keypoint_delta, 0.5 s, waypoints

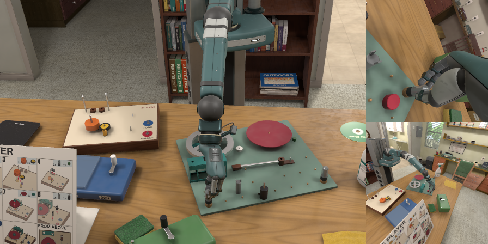R 20 859 886, -26 96 -5, 21 0 -98, 11, tips 16 34 125, 24 59 126, 6 61 126. Base. Camera 924, -4 57 82, 100 6 0

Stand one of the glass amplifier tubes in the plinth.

R487429515502501489498501510t500510497i499496498m500493497 B500500500
